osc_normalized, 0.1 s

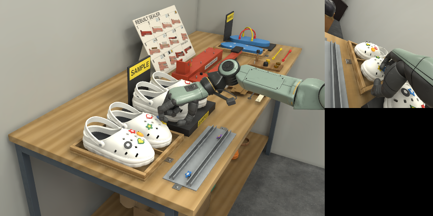R 652 128 43, 31 22 -93, 55 75 36, 21, tips 22 28 129, 23 84 130, 8 52 89, -14 48 80. Base. Camera 76 963 644, 52 -71 -47, -80 -60 2

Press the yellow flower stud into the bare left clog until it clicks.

[0.005, 0.004, -0.042, -0.009, 0.007, 0.000, 0.63, 0.000, 0.000, 0.000, 0.000, 0.000, 0.000, 0.000, 0.000, 0.000, 0.000, 0.000, 0.000, 0.000, 0.000, 0.000]
